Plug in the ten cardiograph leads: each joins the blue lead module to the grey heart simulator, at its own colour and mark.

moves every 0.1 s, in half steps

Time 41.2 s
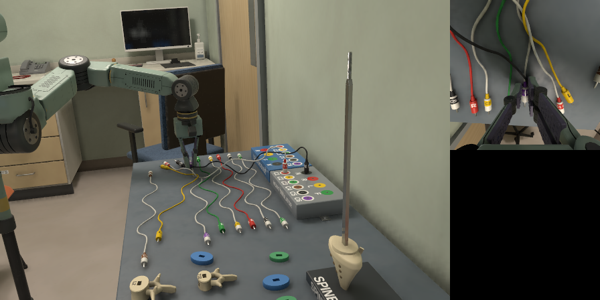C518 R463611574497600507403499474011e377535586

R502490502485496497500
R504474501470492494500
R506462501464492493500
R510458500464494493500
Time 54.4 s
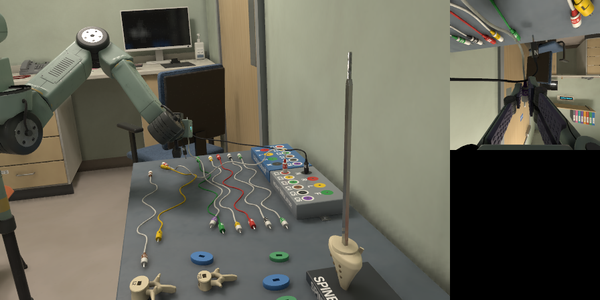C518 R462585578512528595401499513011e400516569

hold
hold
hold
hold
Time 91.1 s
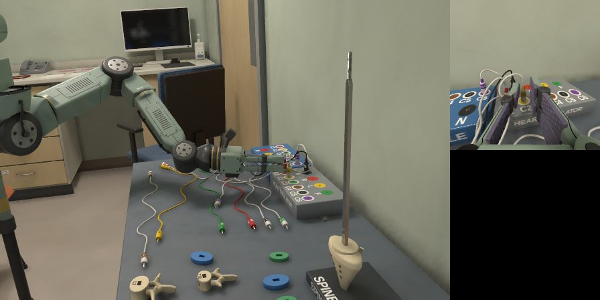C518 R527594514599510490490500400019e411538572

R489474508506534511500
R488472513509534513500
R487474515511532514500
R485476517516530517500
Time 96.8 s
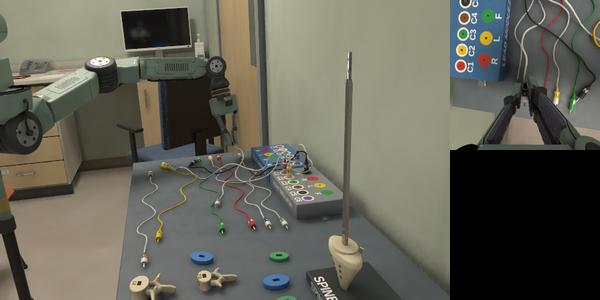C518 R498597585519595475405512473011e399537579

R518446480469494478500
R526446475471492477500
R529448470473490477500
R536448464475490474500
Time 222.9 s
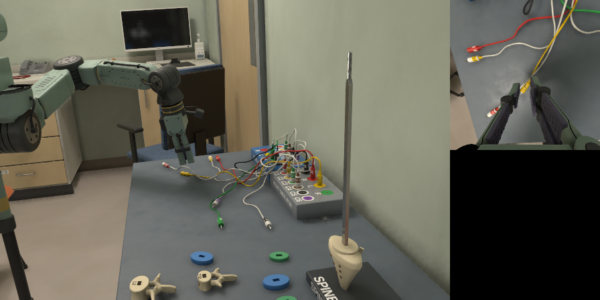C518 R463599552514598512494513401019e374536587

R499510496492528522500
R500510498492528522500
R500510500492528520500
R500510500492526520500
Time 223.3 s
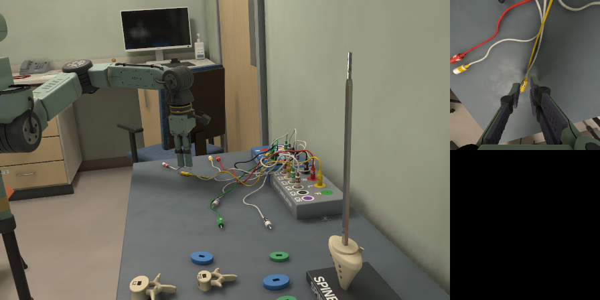C518 R463602552499600504471504404019e381539586

R500506500495516513500
hold
hold
R503502493502508500500e516584509
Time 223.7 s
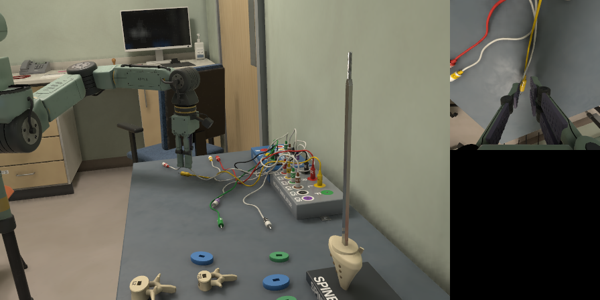C518 R463602552493600502464499407019e383540586

R504504497
R499508504
hold
hold
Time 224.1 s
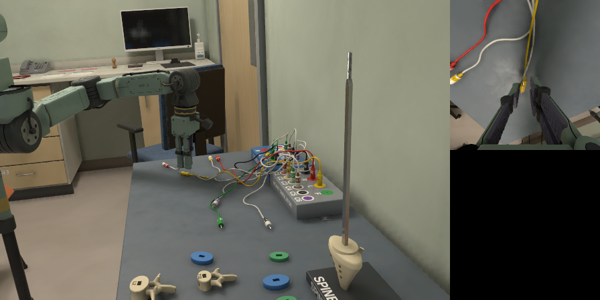C518 R463603552494600503461500408019e385551587

hold
hold
Re518612498
hold
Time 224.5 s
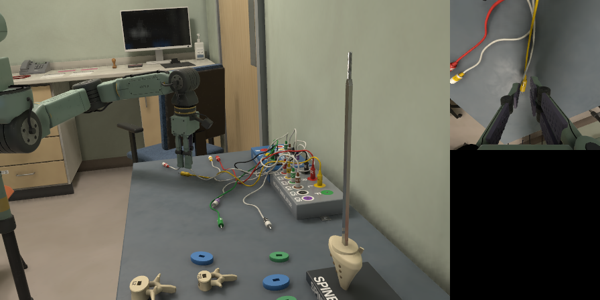C518 R463602552494600503461500408019e386560587

hold
hold
R500496498500486498500e491484504
R502494498497470495500
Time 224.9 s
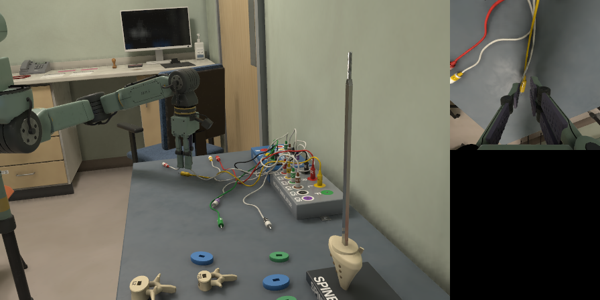C518 R463603552494600502465500406019e387564587

R501492496497464495500
R503492493497466495500
R504490491497464495500
R504488489497464495500
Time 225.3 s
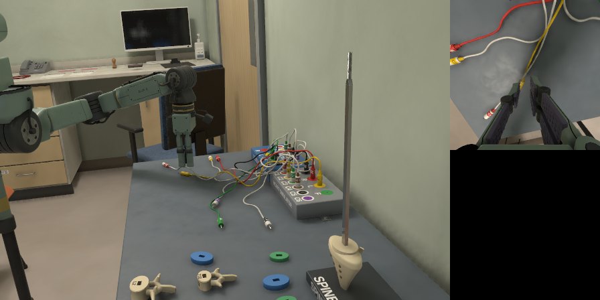C518 R463601550498600499491499400019e385564587

R503488485497464495500
R505488483497466496500
R506488480499466496500
R508486478499464496500
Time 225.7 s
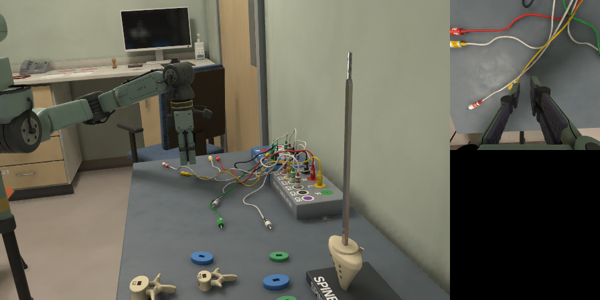C518 R464598547502600498518497402019e386564587

R509486474499464496500
R511486471497466496500
R512486467498464498500
R513484463498464498500
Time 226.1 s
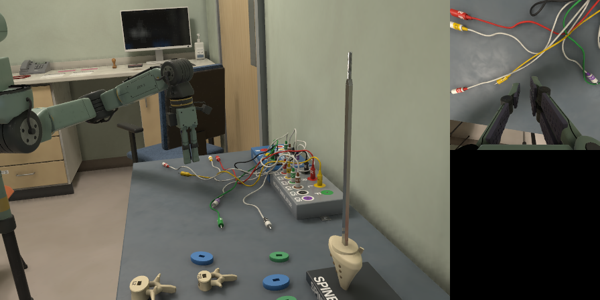C518 R467595540505600498544495410019e390563586

R514484458498464500500
R516484456498464500500e509390492
R519486451498466502500e516386487
R518482445496464503500e535446479
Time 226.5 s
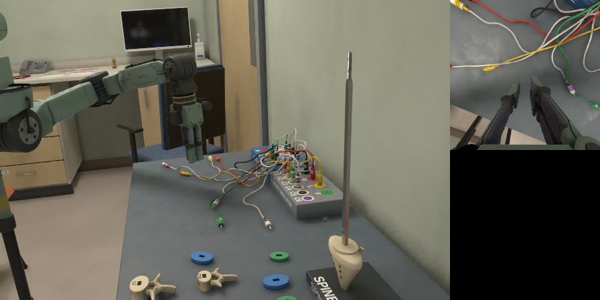C518 R470591531505600499566495425019e395547584

R524488434495464503500e552482473
R526486434495466505500e553480471
R526488424493466507500e558482466
R527492419493466507500e560486462
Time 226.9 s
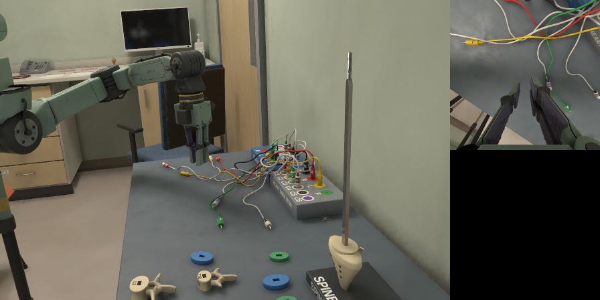C518 R475589515502600495584496446019e407543577

R529498413493466505500e561488457
R529502411495464505500e560490453
R527506411496464503500e558492452
R527512413496464503500e553494451
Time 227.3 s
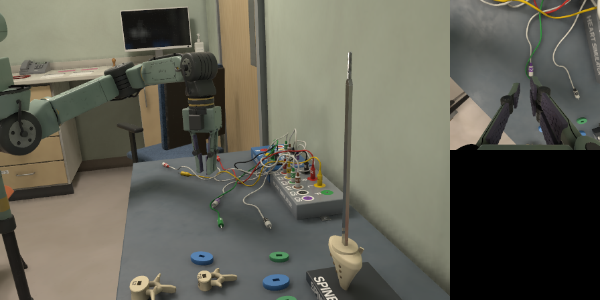C518 R481589496499600492596498470019e420541566

R524520418498464502500e549492449
R523528422502466500500e547502450
R520536429502466500500e547522452
R515544444502468500500e539526460
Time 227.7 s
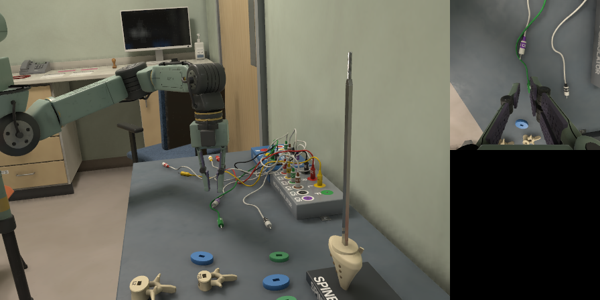C518 R486595479500600493600500496019e431542555

R511546461502474500500e525518473
R506536478500482500500e512512487
R502520491498490500500
R500508498
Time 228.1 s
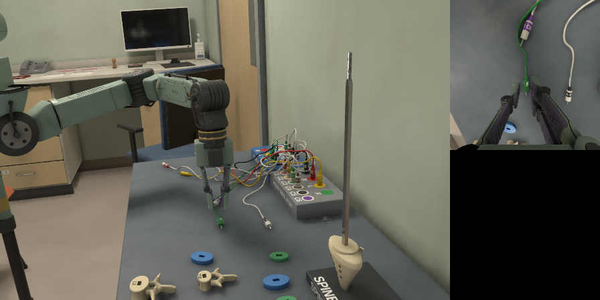C518 R488603473500600493599500511019e435545551

hold
hold
R502520502
R505538503500498498500
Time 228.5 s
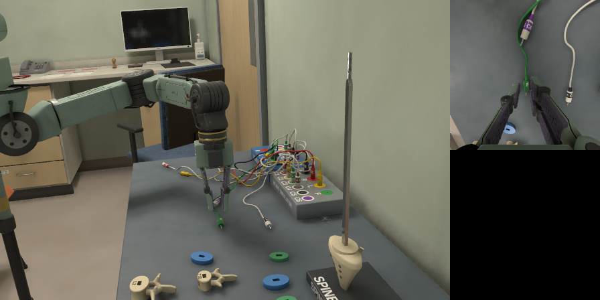C518 R488604473501600493599500511019e435546551

R502538502
R500526500
R500518500
R500512500
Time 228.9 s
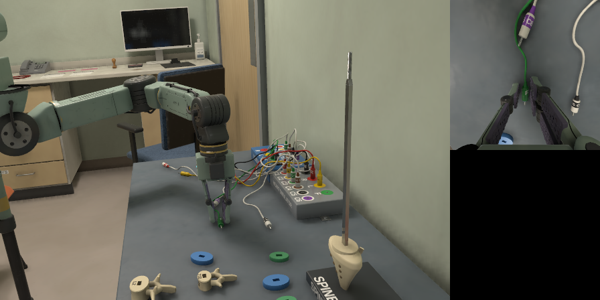C518 R488611473501600493599500512019e435550552

hold
R500504500500500500481
hold
hold
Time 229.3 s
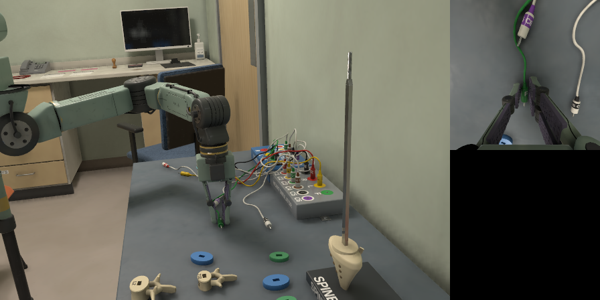C518 R489611473502600493599499512012e435550552

hold
hold
hold
hold
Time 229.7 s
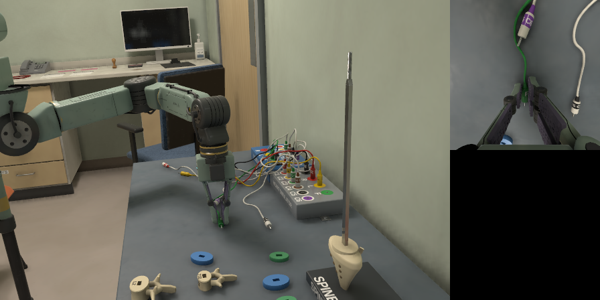C518 R489611473502600493599499512011e435550552

hold
R504480501507508495500e502470489
R511454502516516489500e504452481
R523432502521522484500e505442475
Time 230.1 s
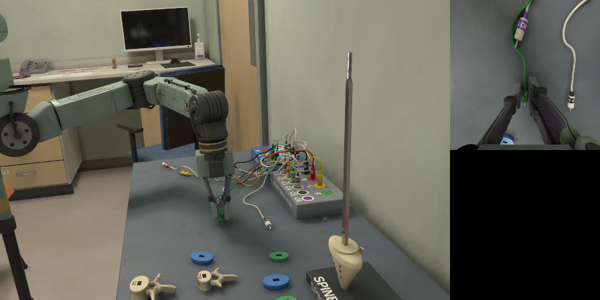C518 R490607474506600498600494506011e436545550

R536426507523522481500
R553424510522522479500
R564426512520522478500
R568436513520522478500e502458471
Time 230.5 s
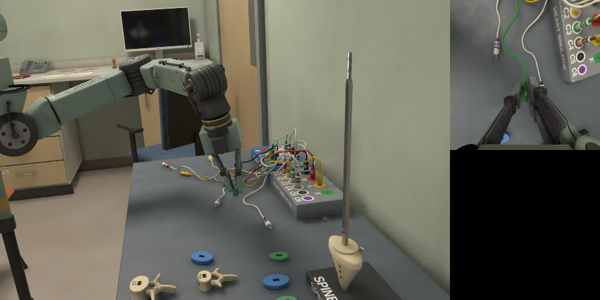C518 R500590476522597512597480487011e437534543

R572446514520522478500e502464471
R576454513522524477500e505482476
R574466514522522475500e511506484
R570476513522522475500e510510488
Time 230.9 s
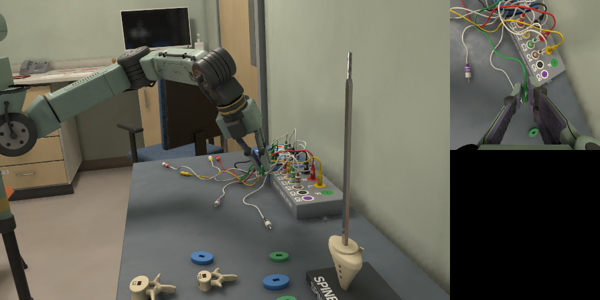C518 R516580478540589521589468467011e438530538

R566484511522522475500e504502491
R561490510522522477500e501496494
R555496511522522477500
R551502510524520477500
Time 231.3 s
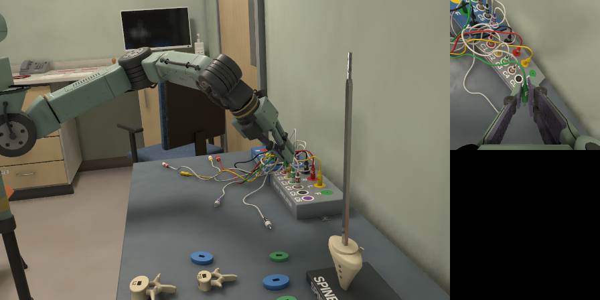C518 R530577481558577527576461448011e439530536

R547506509524520477500
R540508508524520477500
R536510507524522479500
R534512505524520479500
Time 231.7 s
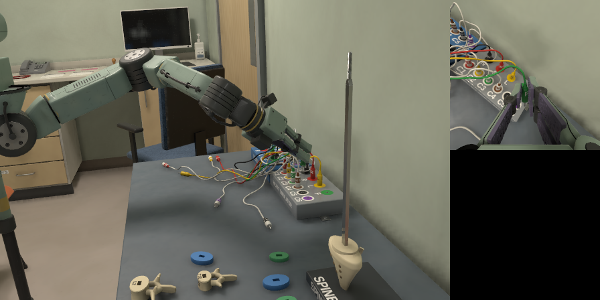C518 R539578483574561530560462430011e440531536

R532516506524520479500e500502502
R527516505525520481500
R524516505525520481500
R521518504525520481500
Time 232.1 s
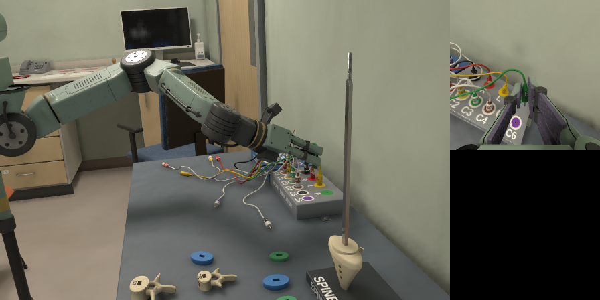C518 R545582484586543528544468416011e440532536

R519520504525520481500
R517518505525520481500
R515518505525520481500
R513520505527520480500
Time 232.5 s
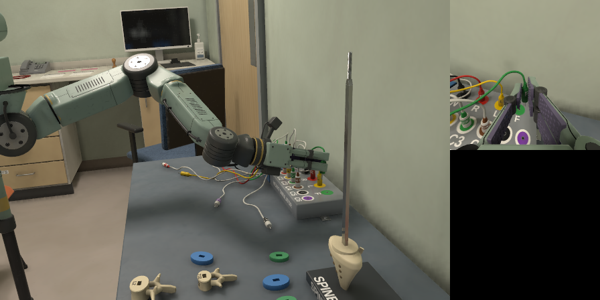C518 R549586485595525521526481406011e440535538

R509522504527518480500
R507522503527518480500
R504520501523518483500
R502514502514512489500
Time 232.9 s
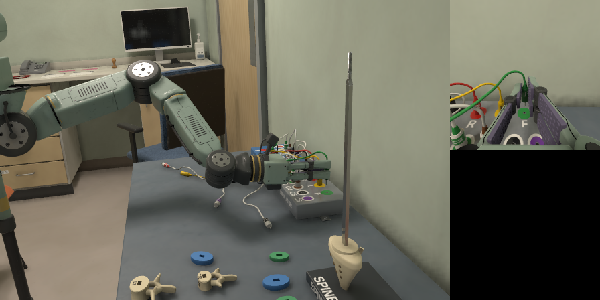C518 R551590485599508511511497401011e441540539

hold
hold
hold
hold
R500504498
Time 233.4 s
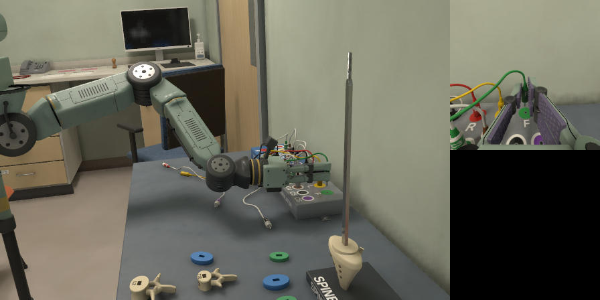C518 R551591485599506509509499400011e441541540

R501508496
R501510496e504502491
R500512498
R498512500
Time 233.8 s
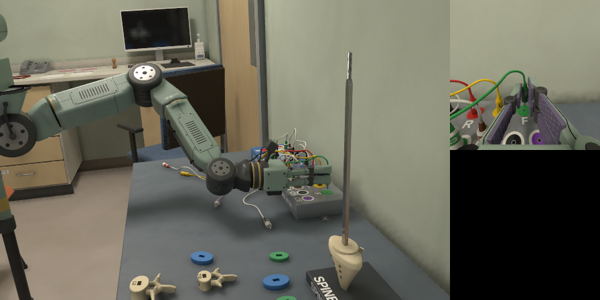C518 R551593485599506509509499400011e442542538

R500512502
R500512500
R500512500
R500510500
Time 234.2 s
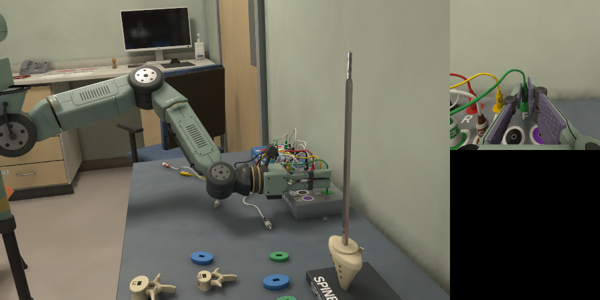C518 R551596485599506509509499400011e442544538

R500512500
R500514500
R500516500
R500518500
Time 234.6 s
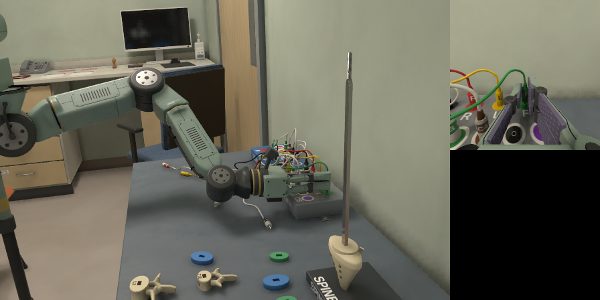C518 R551597485599505509509499400011e442545538

R500520500
R502522500
R502526500
R500530500
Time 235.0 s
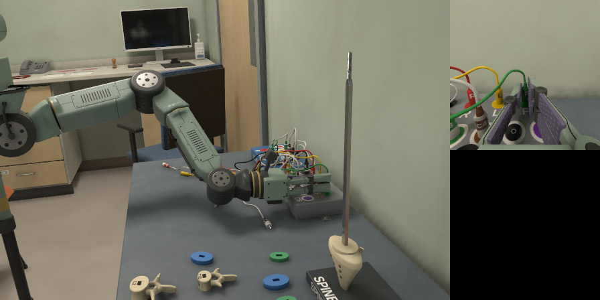C518 R551599485599504509509499400011e443547538

R500526500
R500528500
hold
hold
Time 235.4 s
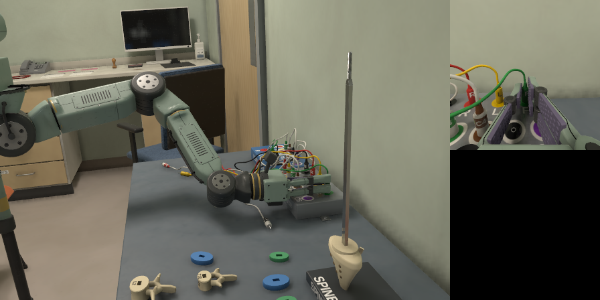C518 R551599485600503509509499400011e443548538

R500522500
R500514500
R500506500
R500500500
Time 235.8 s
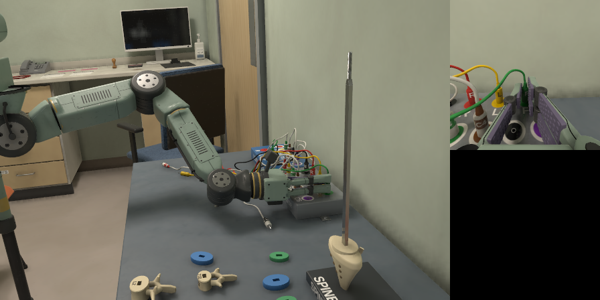C518 R551599485599505509509499400011e443547538

R500498500
hold
hold
hold
R502500498500500500510
